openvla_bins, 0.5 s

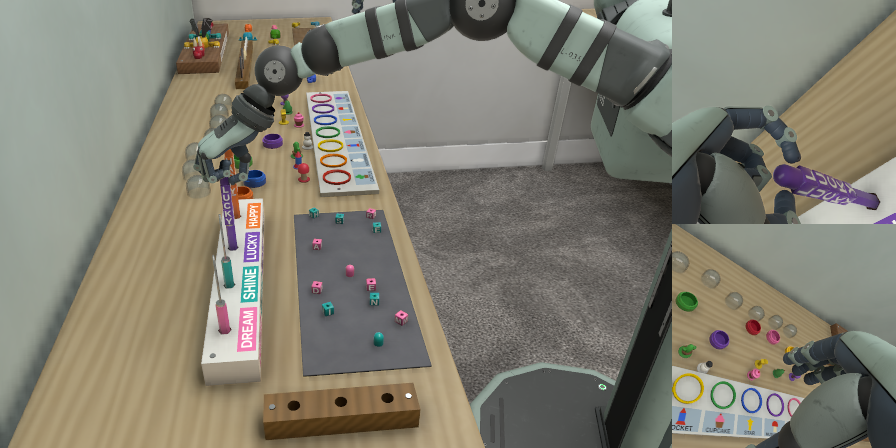R 85 -436 1168, 1 84 54, -89 -24 39, 81, tips 13 -10 103, 18 89 104, 3 90 105, -11 90 102. L -176 -63 903, 1 84 54, 96 -17 24, 4, tips 5 -27 90, 25 -50 92, 5 -37 60, -9 -34 53. Base. Camera 600, -1 -84 -54

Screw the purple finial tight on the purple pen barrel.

128 128 128 128 128 128 255 128 128 128 128 128 128 128 128 128 128 128 128 128 128 128 128 128 128 22 137 127 127 120 128 127 128 128 128 128 128 128 128 128 128
